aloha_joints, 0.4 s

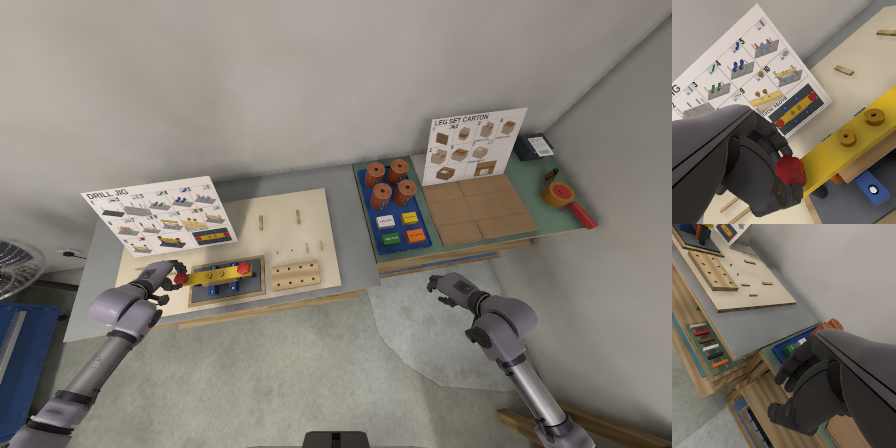R joints -34 41 129 41 -52 -13, 311 -320 188, 0 0 -100, 82 57 0, 22, tips 15 29 124, 22 66 126, 5 65 125, -11 40 66, -27 38 60. L joints -30 54 101 32 -33 28, 366 530 154, 0 0 -100, -99 -10 0, 31, tips 16 -23 124, 23 -70 126, 5 -68 125, -12 -43 56, -28 -40 51. Torso joints 638. Base. Head 0 66. Camera 220 0 928, 41 0 -91, 0 -100 0
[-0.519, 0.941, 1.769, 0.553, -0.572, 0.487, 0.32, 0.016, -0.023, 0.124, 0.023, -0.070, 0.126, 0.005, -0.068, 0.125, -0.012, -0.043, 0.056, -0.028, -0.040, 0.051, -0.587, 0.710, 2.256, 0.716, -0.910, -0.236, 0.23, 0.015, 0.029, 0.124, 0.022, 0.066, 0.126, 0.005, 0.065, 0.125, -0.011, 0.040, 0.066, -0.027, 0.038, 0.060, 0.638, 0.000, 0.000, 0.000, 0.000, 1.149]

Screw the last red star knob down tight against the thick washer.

[-0.444, 1.099, 1.656, 1.458, -0.598, -0.635, 0.17, 0.014, -0.035, 0.121, 0.022, -0.061, 0.124, 0.005, -0.062, 0.123, -0.012, -0.043, 0.056, -0.027, -0.040, 0.051, -0.589, 0.707, 2.258, 0.712, -0.912, -0.236, 0.22, 0.015, 0.029, 0.124, 0.023, 0.067, 0.125, 0.005, 0.065, 0.125, -0.011, 0.040, 0.066, -0.027, 0.037, 0.059, 0.637, 0.000, 0.000, 0.000, 0.000, 1.149]
